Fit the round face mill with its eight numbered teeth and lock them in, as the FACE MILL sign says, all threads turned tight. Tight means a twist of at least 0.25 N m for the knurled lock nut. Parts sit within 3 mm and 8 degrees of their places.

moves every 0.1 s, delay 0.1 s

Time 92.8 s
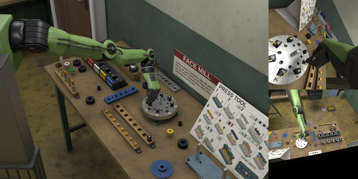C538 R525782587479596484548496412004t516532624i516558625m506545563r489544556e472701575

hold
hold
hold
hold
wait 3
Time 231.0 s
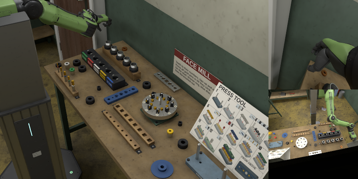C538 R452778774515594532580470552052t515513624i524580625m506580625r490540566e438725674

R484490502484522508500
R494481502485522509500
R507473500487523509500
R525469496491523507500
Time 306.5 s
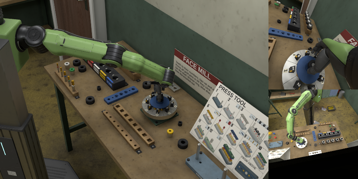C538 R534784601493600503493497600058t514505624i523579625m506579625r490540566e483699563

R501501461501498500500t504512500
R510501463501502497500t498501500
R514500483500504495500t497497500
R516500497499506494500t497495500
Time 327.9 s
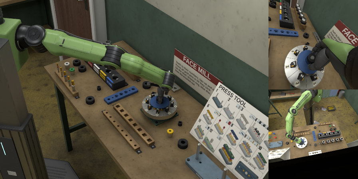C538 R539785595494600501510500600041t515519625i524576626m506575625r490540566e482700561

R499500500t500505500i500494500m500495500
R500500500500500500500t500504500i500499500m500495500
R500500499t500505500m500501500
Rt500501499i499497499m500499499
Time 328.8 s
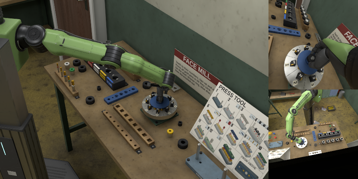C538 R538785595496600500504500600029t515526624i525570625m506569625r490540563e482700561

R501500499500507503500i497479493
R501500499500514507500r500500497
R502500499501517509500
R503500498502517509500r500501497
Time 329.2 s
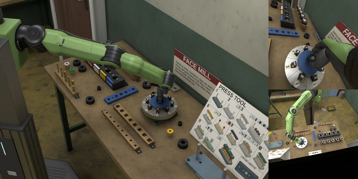C538 R538785595491600501514500599028t512527624i525570625m505570625r490540560e482700561

R503500498503518509500
R503500498503518509500t511535485m500480492r500501498
R503500497504518510500
R503501497504517509500t515535486m499479492r500501499
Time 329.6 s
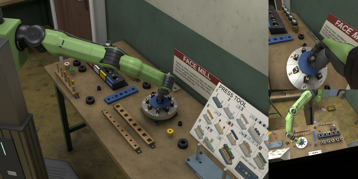C538 R538785595479597508536500593027t508528623i525569625m506571625r490542557e481702559

R502501497503511506500
Rt517534485i496479493r500501499
hold
R500501499500502500500t518534485i495478493
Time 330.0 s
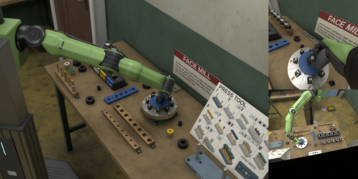C538 R538785595472595516549500587026t507529623i526570625m505570625r490543556e481704558

hold
Rt519534485
R500501499501503501500t515526491i496482495m501484494
R500501499503509505500t505509498i498494498m500494498
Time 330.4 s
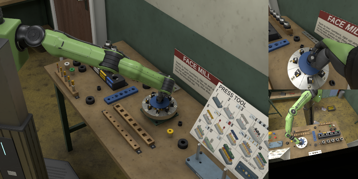C538 R538785595472595516550500587026t508529623i526570626m505570625r490543555e481704558

R501501498506515509500t500499500i500501500m500501500
R500501498505512508500t500498500i500502500m499502500
Rt501496500i500502500m499503500
Rt501496500i500502500m499504500
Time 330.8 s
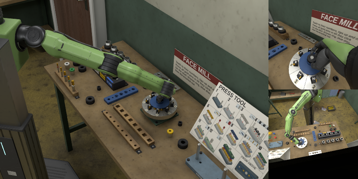C538 R539785594467591525561500579030t506528623i526574626m505572625r490543555e480707556

Rt504488501i498508499m501510500r500498505
Rt506490501m501507500r500499505
Rt506493501i498502500m501502500r500499505
Rm501498500r500499506
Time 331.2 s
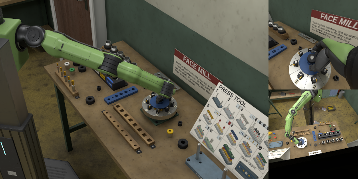C538 R538785594466591526562500578050t512516624i525581625m505581625r490542560e480707556

Rt502499501
R500500500499499499500r500499504
R500499501497493495500t501500500
R499499502494486491500
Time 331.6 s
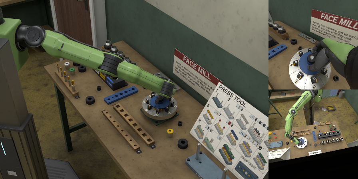C538 R538785594467591525562501579049t514515624i524579626m506579625r490540565e480707556

R498498503492478486500
R498498503492473483500
R497499503494470482500
R497499502496469483500
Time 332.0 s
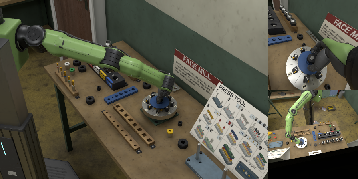C538 R539785595482598506531500595049t515515624i524579626m506579625r490540566e481702559

R497499501498468483500
R497499500500467483500
R497500500502468483500
R497500499503469483500t500504500i500495500m500496500
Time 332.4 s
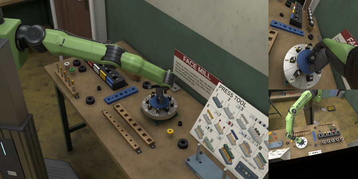C538 R538785595503600501491500600049t515515624i524579626m506579625r490540566e482700562

R497500499504474486500t500505500m500495500
R498500499505480489500i500494500m500495500
R499499499503489494500t500504500i500494500m500495500
R500499499501496498500t500503500i500494500m500495500
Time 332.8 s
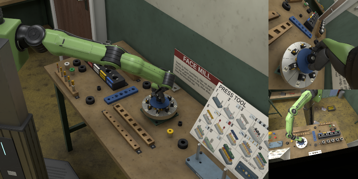C538 R538785595523596513452500588039t515519624i524574626m506574625r490540566e482700561

Rt500503500i500499499m500499499
Rt500504500m500500499
R500500499t500504500
Rt500504500
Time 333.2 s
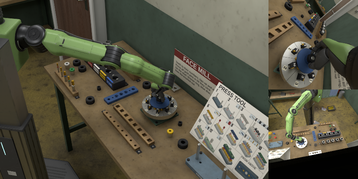C538 R538785595523596513451500587034t515523624i524573625m506573625r490540566e482701561

Rt500504500i499500500
Rt501506499i499496500m500497500
Rt502520494i498489498m500490497r500500498
R500500500500501500500t504533487i498482495m499483494r500500497
R500500500498506503500t504536485i498480495m499482493r500500497
R501499501497512507500t505536485i498479495m500481493r500500497
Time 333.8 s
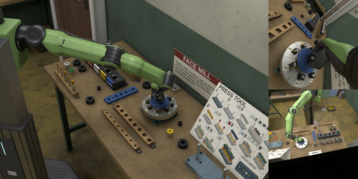C538 R538785595523596513451500587030t515527624i524572625m506571625r490540564e482701561

R501499501496516509500r500500497
R501499501497516509500t506536484i497480494r500500497
R501500501497516508500r500500497
R502500500498515507500
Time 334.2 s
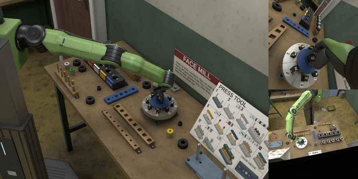C538 R538785595514599505469500595029t513527624i525571626m507571625r490540560e482700562

R501500500499510505500r500501498
hold
hold
R501500500499507503500t507536484r500501499
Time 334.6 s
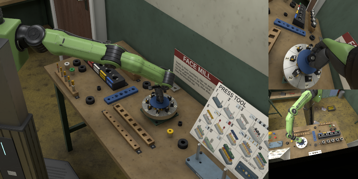C538 R538785595507600501484500599028t514527624i525571626m507571624r490541558e482700562

R501500500499514507500
R501500500499517509500
R501500500500517509500r500501499
R501500499501517509500
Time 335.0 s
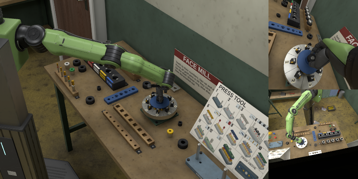C538 R538785595499600500499500600028t515527624i525571626m507571624r490542557e482700562

R501500499501517509500
R501500499501517509500
R502500499502516508500
R502500499502510505500
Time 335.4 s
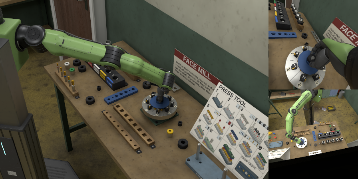C538 R538785595486599503523500597028t512528624i525571626m507571624r490543556e482701560

R501500500501504502500t511536484
hold
Rt513536484m498481493
R501500500500502501500
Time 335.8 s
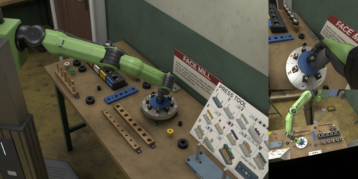C538 R538785595482598506531500595028t510528624i525571625m507571625r490543556e482702560

R501500499501507504500
R501501499503513507500
R501501498504516509500t514536484i496480493
R501501498505517510500
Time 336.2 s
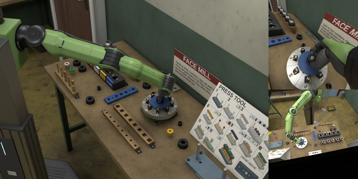C538 R538785595478597510540500592028t510528623i525571625m506571625r490543556e481703559

R501501498506517510500t516535484i495479493
R500501498506516510500
R500501499504510506500t519535484
R500501500502505502500
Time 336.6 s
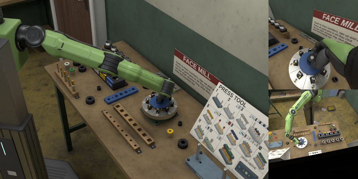C538 R538785594468592523559501581026t507530623i525572626m506571625r490543556e480706557

Rt521534485i497477493
hold
R497500502500500500500t515526490i498482495m499487495
R496500503499498499500t505509498i498494499m500496499
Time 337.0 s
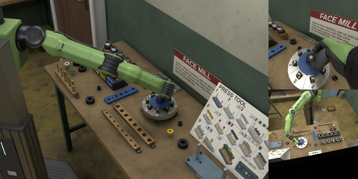C538 R539785594467591526562500578025t511530623i524572626m506569625r490543556e480707556

R496500503498497498500t499499500i499501500m500501500
Rt500498500i499502500m501503500
Rt501497500i500503500m501504500
R498500501500499500500t501497500i500504500m500504500
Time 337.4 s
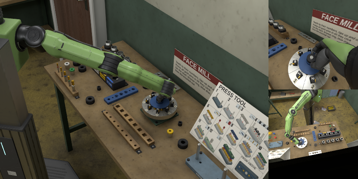C538 R539785594468592524560501580031t508527623i524575626m506572625r490543556e480706556

R499500501500498499500t504487501i500507500m500510501r500498504
R499499502497492495500t506486501i500504500m500508501r500499505
R499499502494485490500t505491501i500500499m500503500r500499505
R499498503493480487500t502498501i500498500r500499506
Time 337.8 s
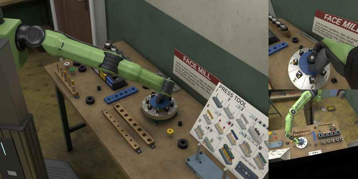C538 R539785595471594519554500584051t513514624i524581626m506581626r490541560e480706557

R498499503494477487500t501501500
R498499502495476486500
R497499501496476487500t500505500i500496500m500496500r500500502
R498499501498480489500t500505500i500495500m500495500r500500501
